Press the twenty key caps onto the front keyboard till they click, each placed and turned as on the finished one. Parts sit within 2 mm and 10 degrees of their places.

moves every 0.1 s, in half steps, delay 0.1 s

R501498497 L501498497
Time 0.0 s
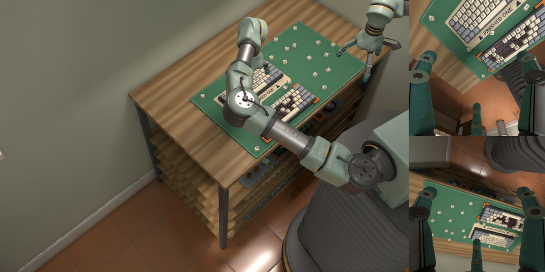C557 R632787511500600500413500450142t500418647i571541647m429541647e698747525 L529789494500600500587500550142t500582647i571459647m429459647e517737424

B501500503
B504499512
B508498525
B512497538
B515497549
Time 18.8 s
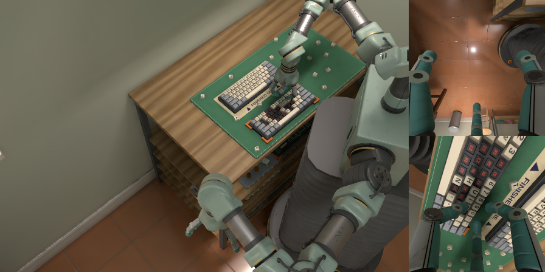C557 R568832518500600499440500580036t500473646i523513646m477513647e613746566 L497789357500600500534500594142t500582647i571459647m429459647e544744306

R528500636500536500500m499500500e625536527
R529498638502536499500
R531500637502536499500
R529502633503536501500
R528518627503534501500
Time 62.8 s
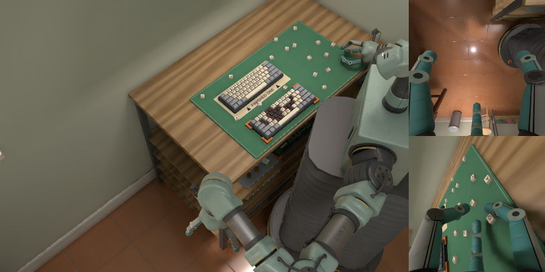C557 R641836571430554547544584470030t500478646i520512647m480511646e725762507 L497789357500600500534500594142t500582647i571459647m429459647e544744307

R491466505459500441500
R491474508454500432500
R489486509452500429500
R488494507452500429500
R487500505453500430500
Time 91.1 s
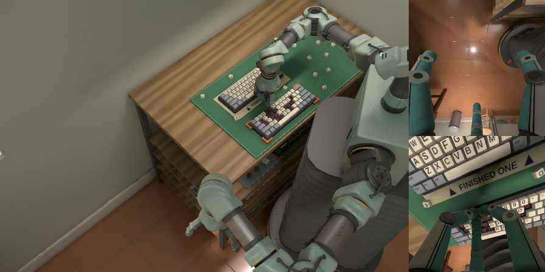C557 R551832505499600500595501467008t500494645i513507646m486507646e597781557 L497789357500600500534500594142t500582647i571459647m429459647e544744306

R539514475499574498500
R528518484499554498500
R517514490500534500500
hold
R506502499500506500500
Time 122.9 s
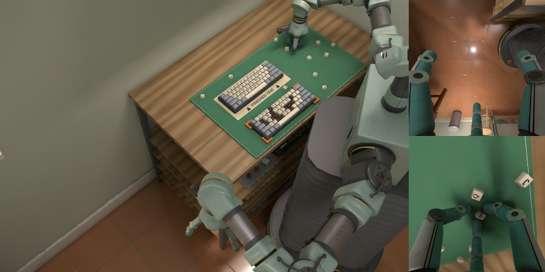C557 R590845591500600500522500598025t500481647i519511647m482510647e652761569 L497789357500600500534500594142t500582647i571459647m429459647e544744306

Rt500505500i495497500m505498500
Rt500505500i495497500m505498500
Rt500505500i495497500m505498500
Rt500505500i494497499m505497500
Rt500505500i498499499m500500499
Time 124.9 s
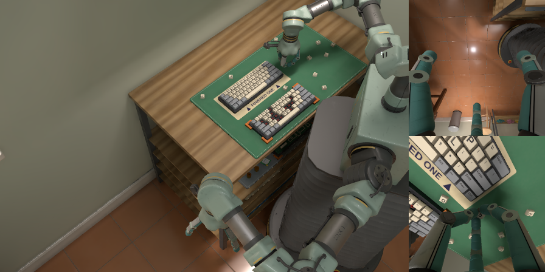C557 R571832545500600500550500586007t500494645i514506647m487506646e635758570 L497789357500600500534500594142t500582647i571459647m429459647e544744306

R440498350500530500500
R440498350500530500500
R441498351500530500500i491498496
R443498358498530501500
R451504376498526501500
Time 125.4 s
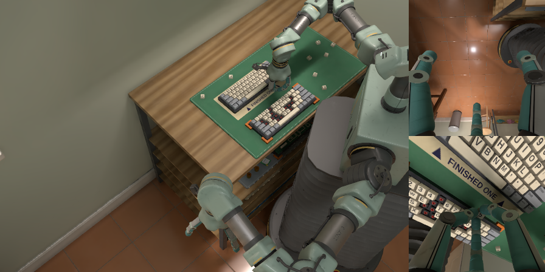C557 R558832513500600501568499573007t500494645i514507647m487506646e604760564 L497789357500600500534500594142t500582647i571459647m429459647e544744306

R463512401498520501500
R477516437498514501500
R490516467
R496510489
hold
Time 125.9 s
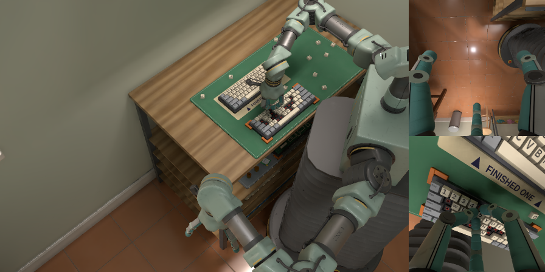C557 R552835499500600500575500566007t500494645i514507647m487506646e590764557 L497789357500600500534500594142t500582647i571459647m429459647e544744306

R503500501
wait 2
Ri491497496
hold
R503498505
hold
Rt500501500m509498497
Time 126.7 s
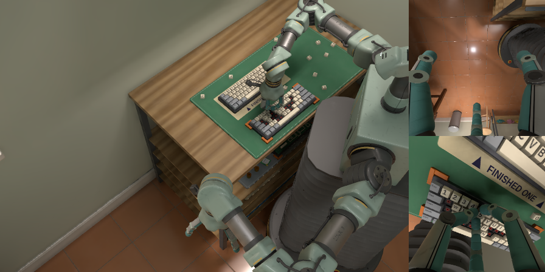C557 R552836499500600500575500566007t500494645i514507647m487506646e591765557 L497789357500600500534500594142t500582647i571459647m429459647e544744306

hold
R503498501t500502499
hold
hold
R504502500500496500500
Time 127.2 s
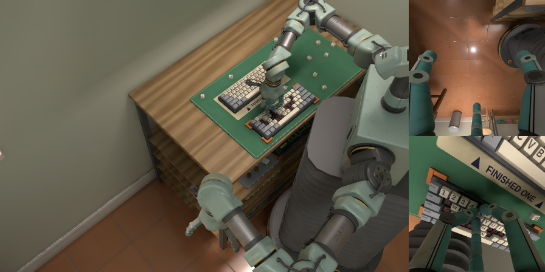C557 R552836499500600500575500566007t500494645i514506647m487506647e591765557 L497789357500600500534500594142t500582647i571459647m429459647e544744306

R504506500500494500500
R504508500
R504506500m509498496
hold
R503500501
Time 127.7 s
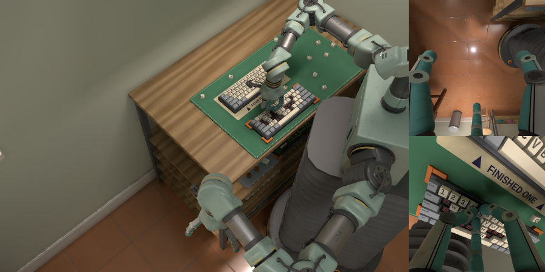C557 R553837499500600500573500568007t500494645i514506647m487506647e591765557 L497789357500600500534500594142t500582647i571459647m429459647e544744306

hold
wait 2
R501498502500502500500
hold
hold
Rt500501500
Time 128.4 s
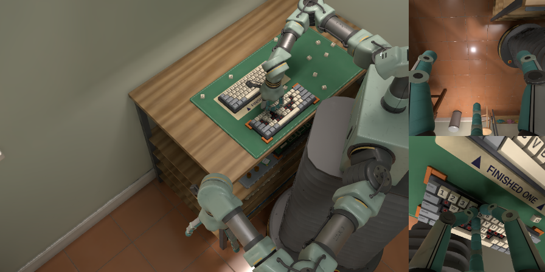C557 R552837499500600500574500567007t500494645i514506647m487506647e591765557 L497789357500600500534500594142t500582647i571459647m429459647e544744306

hold
hold
Rt500502499
R504498500501502502500
hold
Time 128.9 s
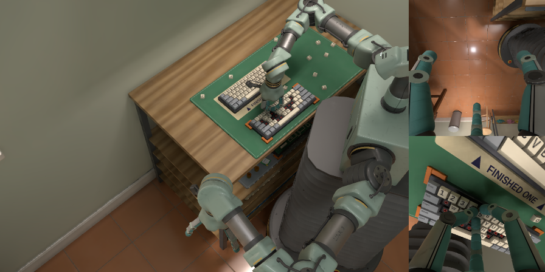C557 R552837499500600500574500567007t500494646i514506647m487506647e591765557 L497789357500600500534500594142t500582647i571459647m429459647e544744306

hold
R503498501500500500500
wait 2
Rt500501499i493498497m507499497
Rt500501500i498499499m502500499
Rt500499500i501500500m499500500
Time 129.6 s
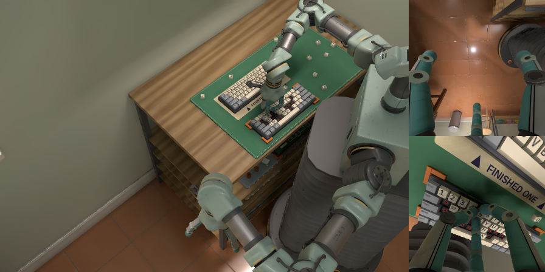C557 R553837499500600500574500567008t500494646i514506647m487506647e591766557 L497789357500600500534500594142t500582647i571459647m429459647e544744306

Rt500498500i502501500m498501500
Rt500496500i502502500m497502500
Rt500495500i503503500m496503500
Rt500488500i506505499m492506500
Rt500490501i503503500m492506500
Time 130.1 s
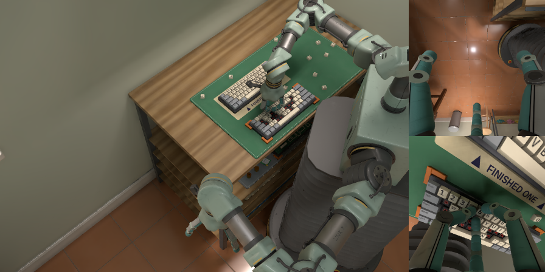C557 R553837499500600500574500567019t500487646i518509647m483508646e591765557 L497789357500600500534500594142t500582647i571459647m429459647e544744306

Ri500501500m496504500
Rt500497500
Rm501500500
Rt500499500
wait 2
R507494508t500505500i495498500m504498500
R512490512
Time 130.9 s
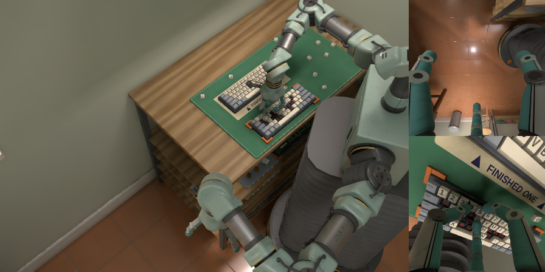C557 R553837499500600500574500567026t500480647i518510647m480511646e591765557 L497789357500600500534500594142t500582647i571459647m429459647e544744306

Rt500505500i495498500m504498500
R507492505t500505500i495497500m504498500
Rt500505500i495497500m504498500
Rt500505500i495497500m504498500
R503500501t500505500i495497500m504498500
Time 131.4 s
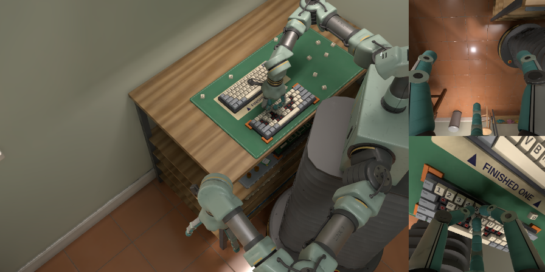C557 R554836501500600500574500567010t500488647i510506647m486508646e592765558 L497789357500600500534500594142t500582647i571459647m429459647e544744306

R503504501t500505500i495497500m504498500
R503512501t500505500i495497499m504498500
R503518501t500505500m504497500
R503526501i497498499m504497500
R504532500t500502499i497497499m502499499
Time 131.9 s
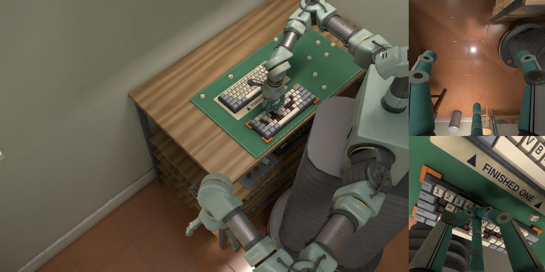C557 R554837501499600500575500567001t500493648i506504647m489506647e592765558 L497789357500600500534500594142t500582647i571459647m429459647e544744306

R504534500t500513492i484490489m516491490
Rt500523483i472483476m528484477
Rt500530477i466479466m535480468
Rt500529478i469480468m533479470
Rt500528479i470480469
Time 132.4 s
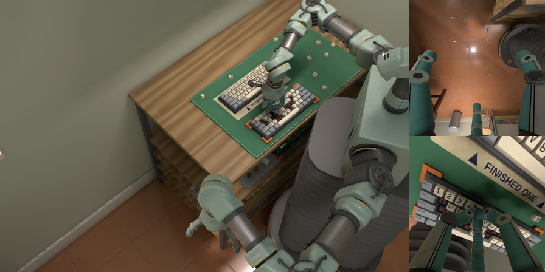C557 R554838500500600500575500567000t500495646i502504644m492508645e592766558 L497789356500600500534500594142t500582647i571459647m429459647e544744307

R503526505i471480470m532479471
R501512506t500517487i481486482m523484482
R502492508t500496497i503498497m502496496
R504474519500502500500t500483500i520508502m487505501
R505458532501508502500t500480501i521510503m484508502
R514462559501518502500
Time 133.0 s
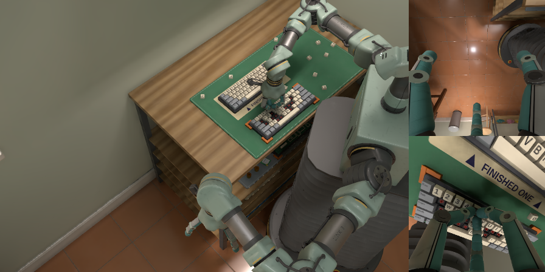C557 R554835503500600500576500565021t500480645i515509645m484510645e594764559 L497789357500600500534500594142t500582647i571459647m429459647e544744306

R519476588500526500500m493504501
R523492619500534500500i503502500
R522498638500538500500
R522500645500542500500
R521498647500542500500
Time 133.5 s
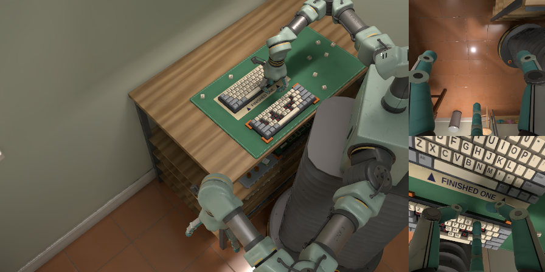C557 R558832527500600500589500545038t500473646i523513646m477514646e615761567 L497789357500600500534500594142t500582647i571459647m429459647e544744306

R523498646500542500500
R524498645503542501500
R524498645503542501500
R523498646502542499500e547492505
R523498646500542500500e527492503
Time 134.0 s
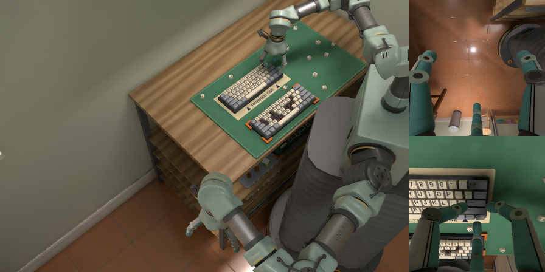C557 R562832559500600500599500514038t500473646i524513646m477514646e631761570 L497789357500600500534500594142t500582647i571459647m429459647e544744306

R522498645500542500500
R523498644502542499500
R523500644503540501500
R521516636503538501500
R520534622503536501500
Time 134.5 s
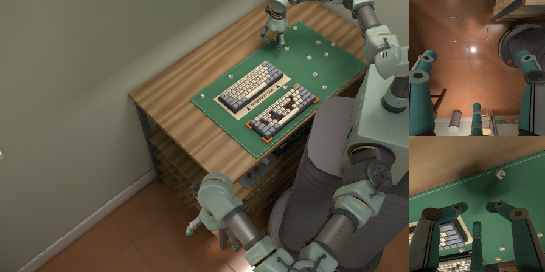C557 R567833591500600499599500483038t500473646i524513646m477514646e633760570 L497789357500600500534500594142t500582647i571459647m429459647e544744306

R516544595502528499500
R512542565502520499500
R507526533
R504512511501504502500
hold
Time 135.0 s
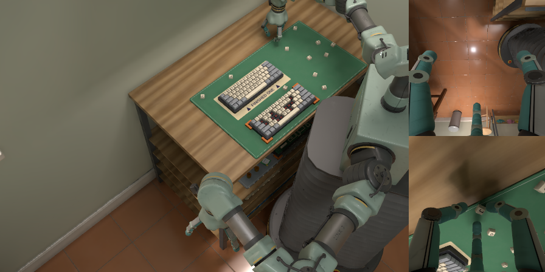C557 R569841605500600500595499469038t500473646i524513646m477514646e627764569 L497789357500600500534500594142t500582647i571459647m429459647e544744306

hold
hold
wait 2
R501496497
R500496496
hold
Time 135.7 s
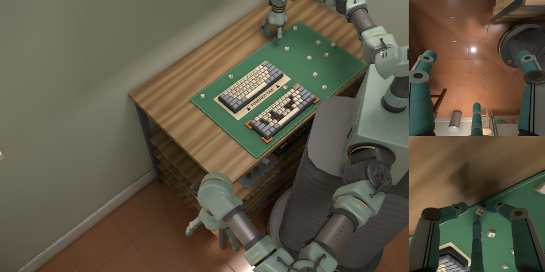C557 R569841605500600500595500469038t500473646i524513646m477514646e627765569 L497789357500600500534500594142t500582647i571459647m429459647e544744306

hold
hold
R501510497500496500500t500503500i497498500m503498500
R501522497500494500500t500504500i496498500
R501522497i496498500
R502512499t500504500i496498500m503498500
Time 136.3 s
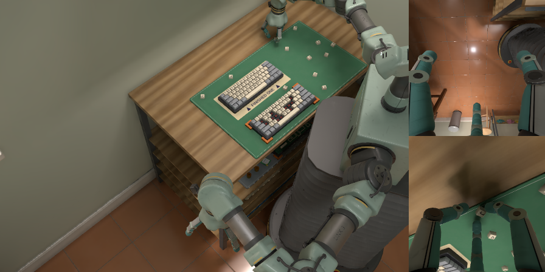C557 R568844605500600500596500472031t500476646i520512646m479512646e626766569 L497789357500600500534500594142t500582647i571459647m429459647e544744306

Rt500504500i496498500m503498500
Rt500504500i496498500m503498500
Rt500504500i496498500m503498500
Rt500504501i495498500m503498501
Rt500504501i495498500m503498501
